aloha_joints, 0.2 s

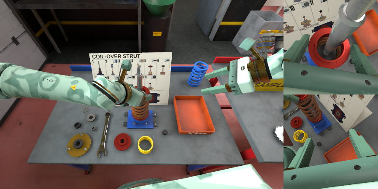R joints 91 97 -90 132 118 -49 -17, 399 -294 314, 41 57 -71, 82 -58 1, 70. L joints 94 21 -106 120 52 -67 92, 453 -59 252, 51 -50 -70, -71 -71 -1, 81. Torso joints 316. Base. Head -10 53. Camera 148 -13 643, 59 -10 -80, -17 -98 0
[1.648, 0.360, -1.843, 2.087, 0.911, -1.169, 1.613, 0.74, 1.580, 1.685, -1.577, 2.297, 2.067, -0.854, -0.293, 0.64, 0.316, 0.000, 0.000, 0.000, -0.176, 0.924]

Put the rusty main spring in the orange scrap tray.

[1.662, 0.360, -1.836, 2.092, 0.931, -1.175, 1.612, 0.65, 1.574, 1.669, -1.576, 2.309, 2.032, -0.841, -0.260, 1.00, 0.316, 0.000, 0.000, 0.000, -0.173, 0.926]
